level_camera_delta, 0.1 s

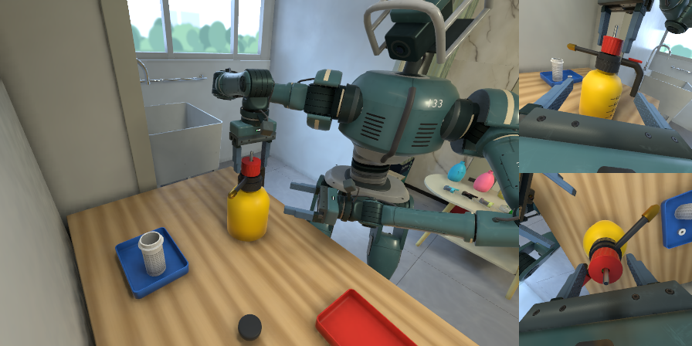R 0 308 580, -1 100 0, -84 -1 -55, 73. L 117 384 549, -97 -1 24, 24 0 97, 110. Base. Camera 534, 4 50 87, 100 -7 0

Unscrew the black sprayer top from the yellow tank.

R500500500499552500500 L500500500 B500500500
